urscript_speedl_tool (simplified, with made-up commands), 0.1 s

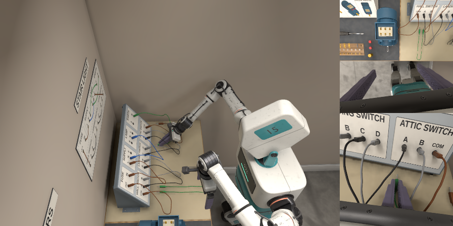R -95 1600 1093, -64 77 -6, -9 0 100, 10. L 121 1198 562, 0 100 0, -17 0 99, 128. Base. Camera 2427, -2 76 65, 100 2 0

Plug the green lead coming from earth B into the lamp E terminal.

right: speedl(in_tool([-0.015, -0.040, -0.106, 0.00, 0.00, 0.00]), a=5)
right: rq_move(255)
left: speedl(in_tool([0.000, 0.000, 0.000, 0.00, 0.00, 0.00]), a=5)
left: rq_move(0)
set_base([0.000, 0.000, 0.00])
